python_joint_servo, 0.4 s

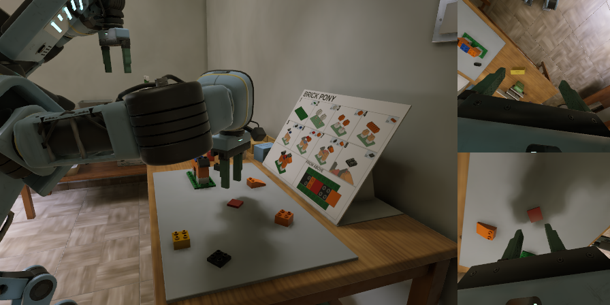R joints -14 107 54 107 101 -89 -67, 476 -436 70, -1 0 -100, -99 -12 0, 45. L joints 164 14 -85 75 -57 111 -111, 478 52 334, 0 0 -100, 0 100 0, 110. Torso joints 239. Base. Camera -32 -850 347, 73 61 -30, 64 -77 0
right.servo_j([-0.238, 1.861, 0.949, 1.861, 1.762, -1.562, -1.169])
right.gripper.move(0.045)
left.servo_j([2.863, 0.249, -1.475, 1.316, -0.995, 1.942, -1.932])
left.gripper.move(0.110)
torso.move(0.239)
base.move(0.000, 0.000, 0.000)

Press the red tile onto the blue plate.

right.servo_j([-0.254, 1.811, 0.923, 1.861, 1.721, -1.538, -1.306])
